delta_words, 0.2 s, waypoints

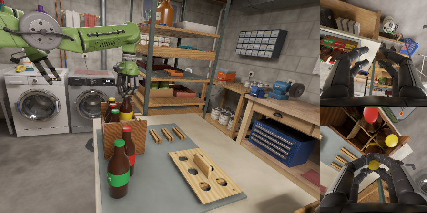R -129 222 722, -2 100 0, -92 -1 40, 0, tips 19 -5 147, 18 6 147, -18 4 147, -18 -6 146. L -464 192 741, 41 90 16, -55 10 83, 23, tips 19 20 146, 18 -20 147, -18 -20 146, -18 20 146. Base. Camera 431, 4 34 94, 99 -11 0

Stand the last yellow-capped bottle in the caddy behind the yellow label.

R down 14 tipaway 0t499516492i500475486m500477487r500521489 L right 0 tipaway 0 open 1t500500500i500500500m500500500r500500500 B500500500
